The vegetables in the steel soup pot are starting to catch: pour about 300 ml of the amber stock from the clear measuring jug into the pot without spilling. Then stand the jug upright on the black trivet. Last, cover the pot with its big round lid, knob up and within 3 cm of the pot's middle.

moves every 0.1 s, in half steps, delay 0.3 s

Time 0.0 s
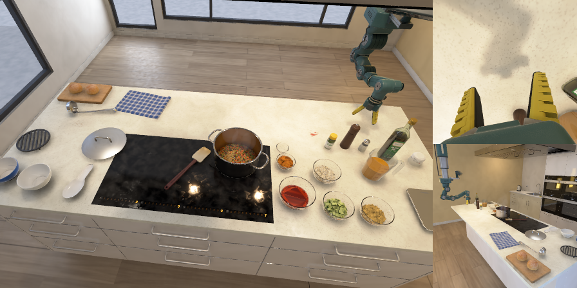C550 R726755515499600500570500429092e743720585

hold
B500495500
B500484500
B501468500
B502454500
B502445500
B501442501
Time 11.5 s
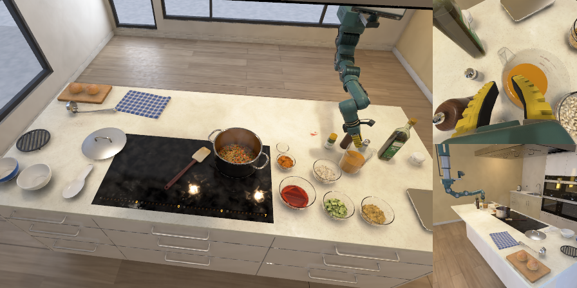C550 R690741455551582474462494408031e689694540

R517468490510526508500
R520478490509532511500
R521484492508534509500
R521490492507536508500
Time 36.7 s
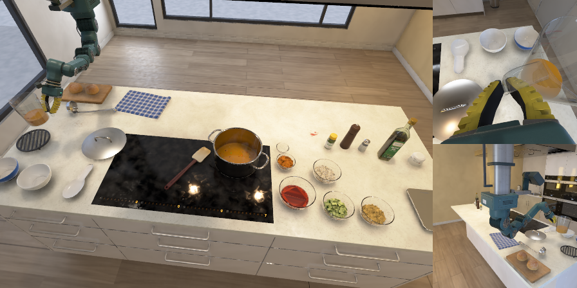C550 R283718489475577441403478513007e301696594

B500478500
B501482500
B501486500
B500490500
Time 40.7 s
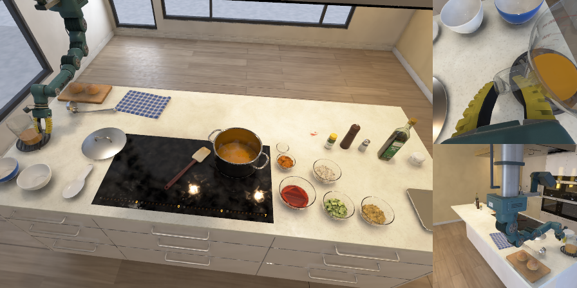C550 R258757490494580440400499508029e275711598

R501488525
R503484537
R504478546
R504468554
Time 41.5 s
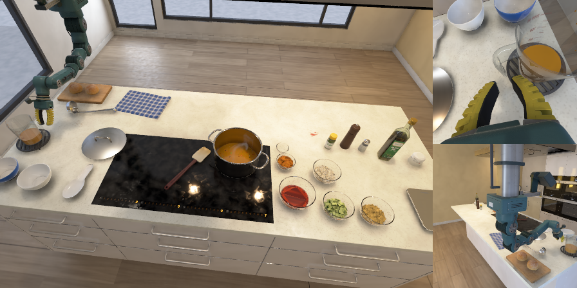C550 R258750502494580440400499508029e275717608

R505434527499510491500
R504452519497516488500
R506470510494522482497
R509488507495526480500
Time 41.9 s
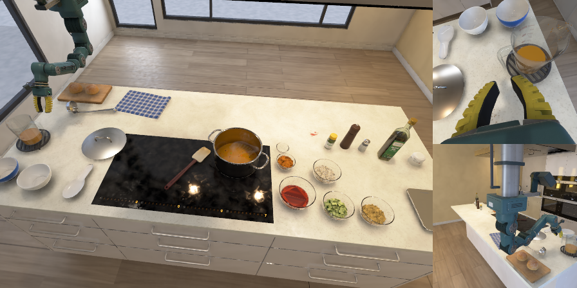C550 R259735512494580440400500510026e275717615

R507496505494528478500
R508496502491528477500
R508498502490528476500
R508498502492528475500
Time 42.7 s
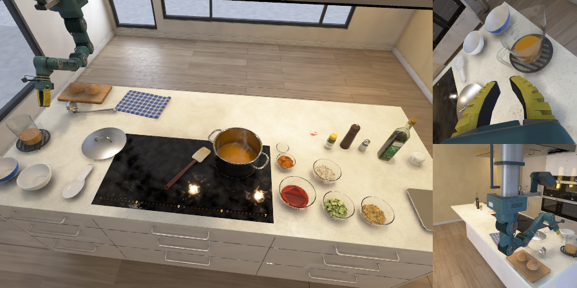C550 R262729515495575434416532543024e276718619

R508498502492528475500
R507498505492526475500
R506496503490524476500
R508498502492526475500
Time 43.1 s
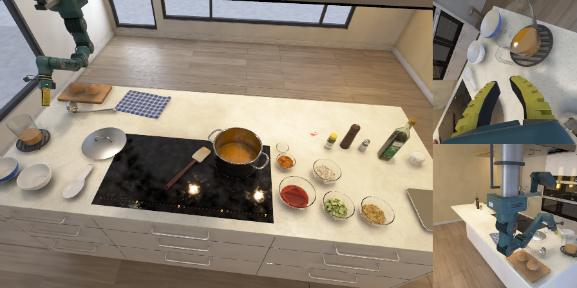C550 R264729516495572431434549557024e277720621

R508498502492526475500
R508498502492524475500
R507498505491524473500
R507496505491524473500
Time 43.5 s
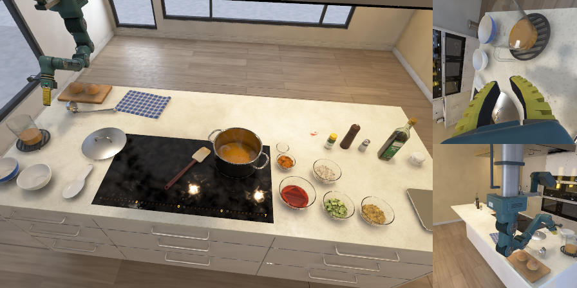C550 R266728516494569428456563564024e278722623

R507498505493524472500
R508498502492522475500
R505500501494520478500
R504500502494516482500
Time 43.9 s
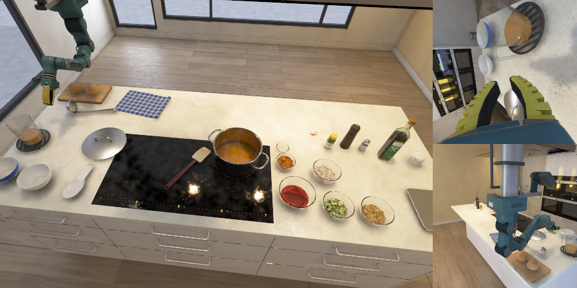C550 R267727517495566425482574565024e278724626

R503498501497510488500
R503500501499506494500
Re499492510
hold
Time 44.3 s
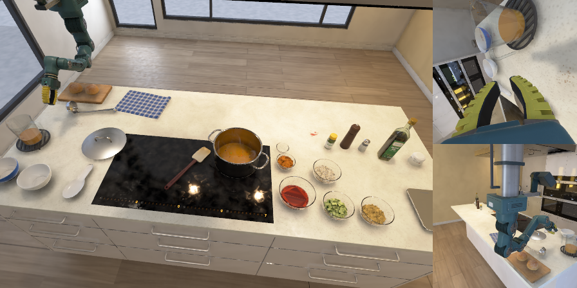C550 R268727518494563423502578563024e278726628

hold
hold
B500503500
B499512500
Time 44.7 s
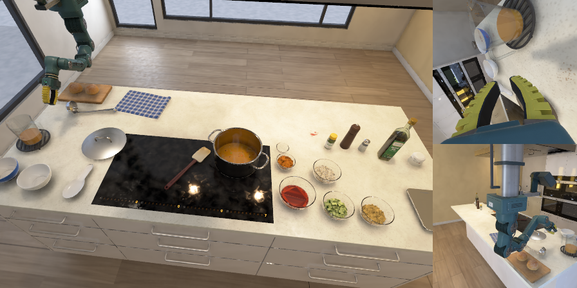C550 R269727518494563422505578563024e278725628

B499524500
B500537500
B499548500
B498556500
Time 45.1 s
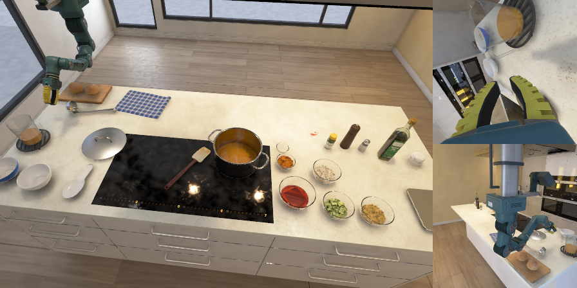C550 R271727518494563422504578563024e280725628

B499562500
B499565500
B499565500
B499563500
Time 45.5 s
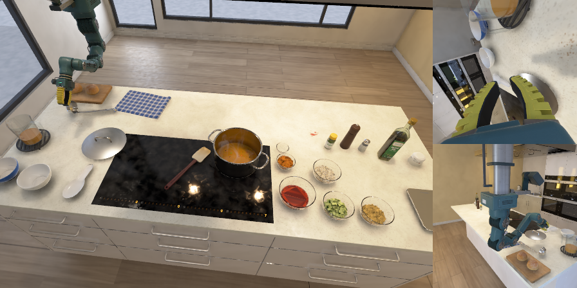C550 R293727515494563423505578563024e299725626

B499558500
B499551500
B499541500
B499529500
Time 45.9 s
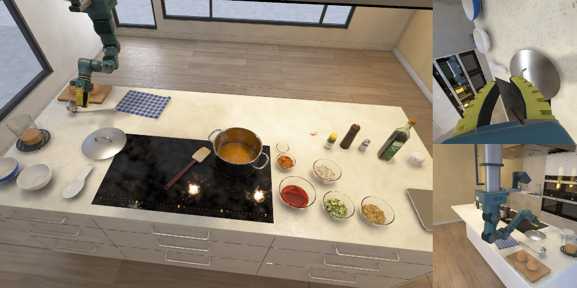C550 R320727511494563422505578563024e326725623

B500517500
hold
hold
hold
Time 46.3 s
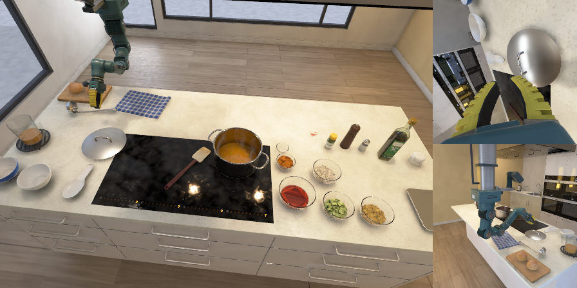C550 R336727510494563422505578563024e345725621

hold
hold
hold
R500510496
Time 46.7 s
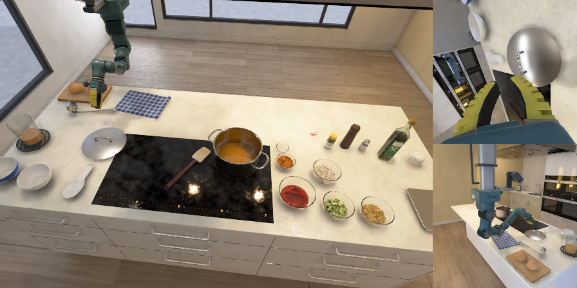C550 R336727510494563422505578563024e346725620

R501522490
R502540483
R503556477
R502572471
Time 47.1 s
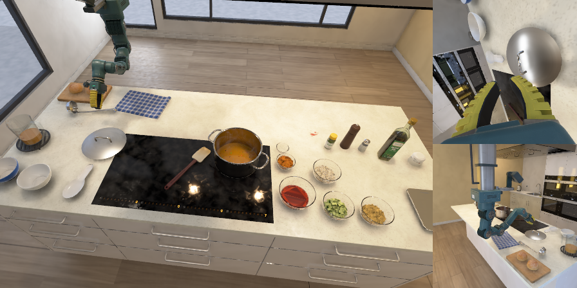C550 R336729509494563423505578563024e346725620

R502580468
R502578468
R503568473
R501550478
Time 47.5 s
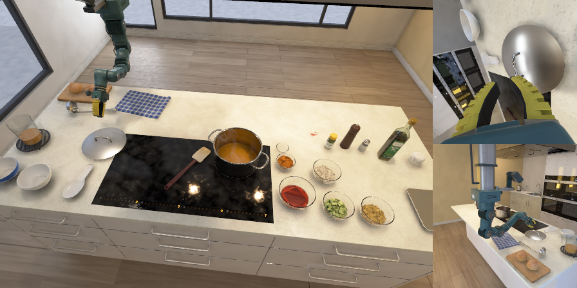C550 R337741504494563423505577563024e346728619

R501534486
R500516493
hold
hold
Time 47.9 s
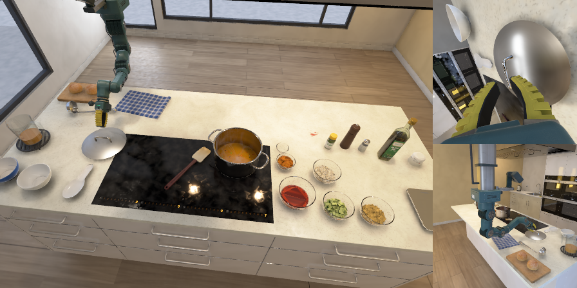C550 R337754498494563423505578563024e347730616

hold
hold
hold
R499500503
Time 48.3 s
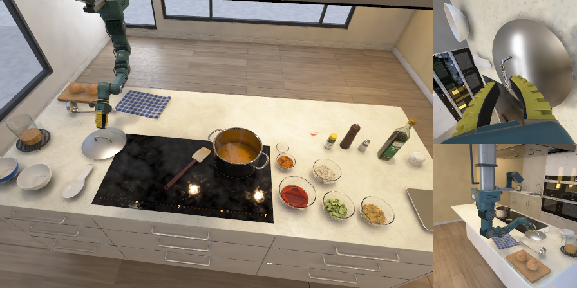C550 R337756498494563423505578563024e347731616

hold
hold
hold
R500506493
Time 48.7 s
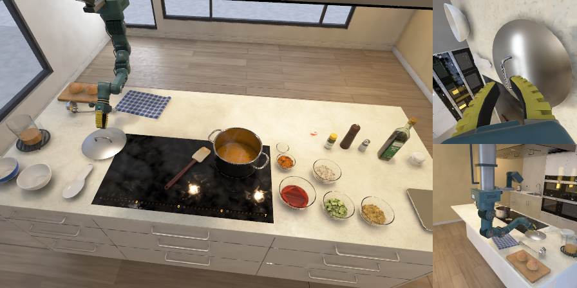C550 R337755498494563422505578563024e347731616

R503512485
R504520472
R506526466
R504528463
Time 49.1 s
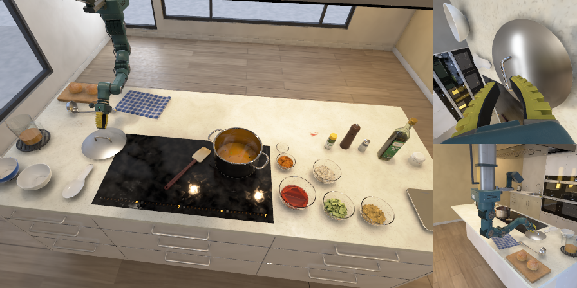C550 R337757497494563423505578563024e347731616

R502528464
R501526467499500498500
R500522472
R498516480
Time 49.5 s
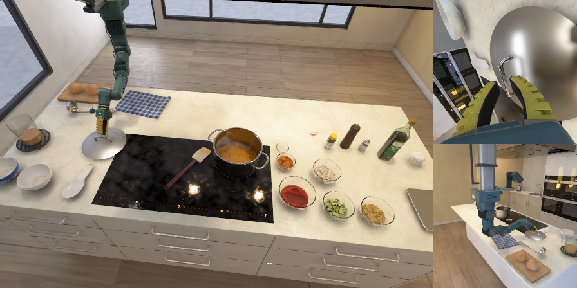C550 R338762490494563423504578563024e347729610

R497510488
hold
hold
R500500500
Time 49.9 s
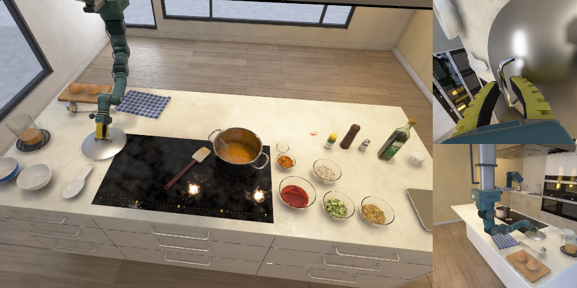C550 R338766484494563422505578563024e348727604

hold
R502500499500500500476
hold
hold
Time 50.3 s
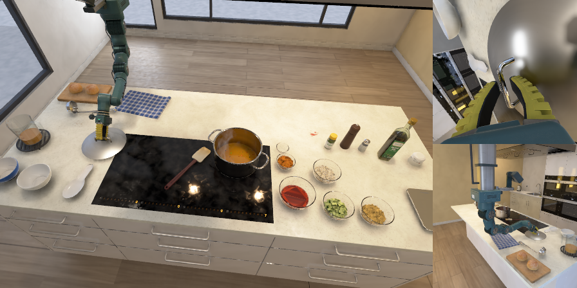C550 R338766484494563422505578563024e348727603

hold
hold
hold
hold
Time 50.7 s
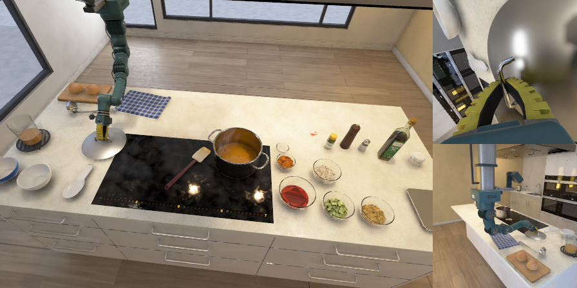C550 R338767484494563422505578563004e348727603

R499494498
hold
hold
hold
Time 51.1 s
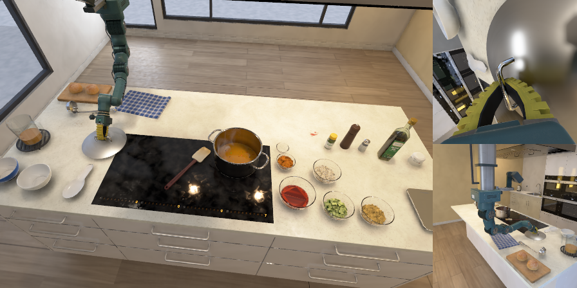C550 R338767484494563423505578563000e348727603

hold
hold
R502494499
hold
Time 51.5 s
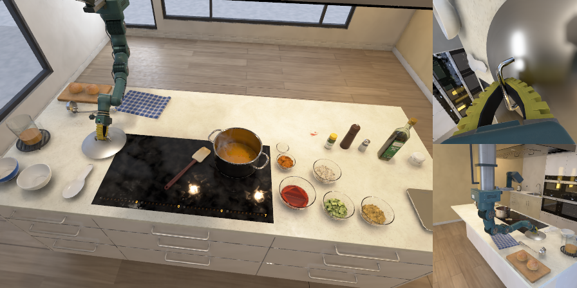C550 R338767484494563422505578563000e348727603

hold
hold
R499492498
R500486500
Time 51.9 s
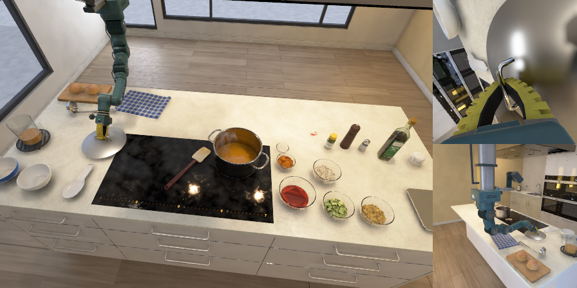C550 R338766484494563422505578563000e348727603

R499470503
R502452508
R503432512
R503418517
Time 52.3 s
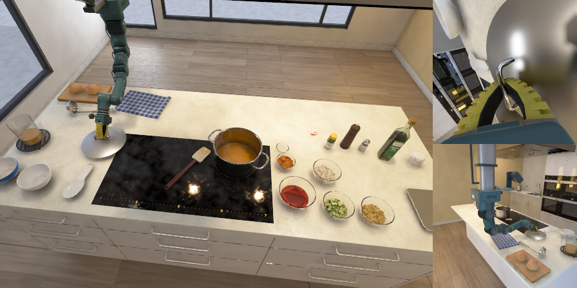C550 R338765484494563422505578563000e348727603

R502408520
R502402515
R500404500
R498410480
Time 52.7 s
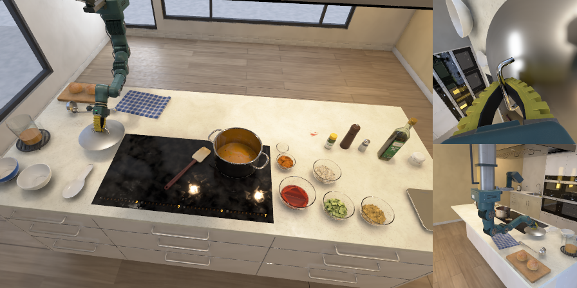C550 R339750487494563422505578562000e348726606

R495418464
R493428456
R493446460
R495464473
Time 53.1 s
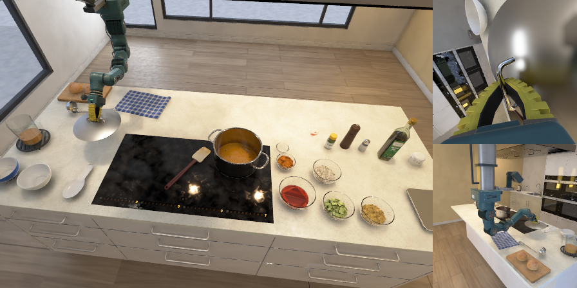C550 R339731486494563422505578563000e348719603

R499482487
hold
hold
hold
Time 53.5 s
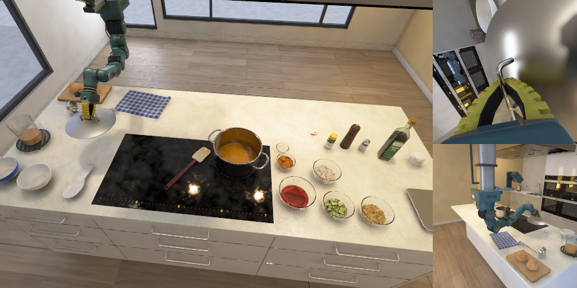C550 R337721479494563423505578563000e348709594

hold
hold
R500498500
R500500500
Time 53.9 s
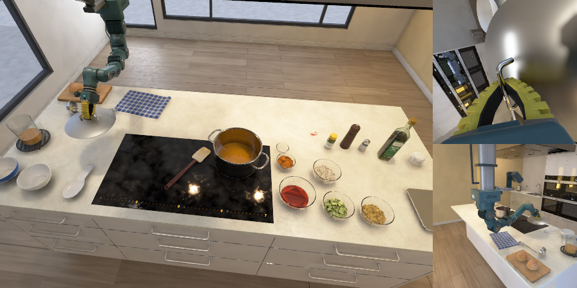C550 R337721479494563422505578563000e348709594

hold
hold
hold
hold
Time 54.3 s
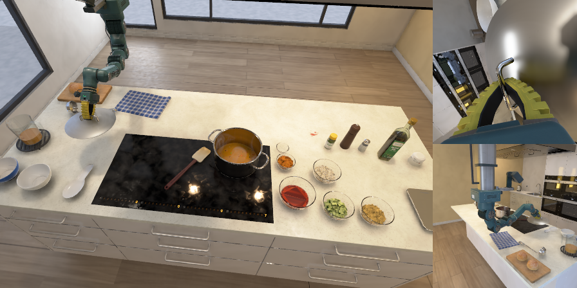C550 R337722479494563422505578563000e348709594

B500502500
B500507500
B499514500
B499521500
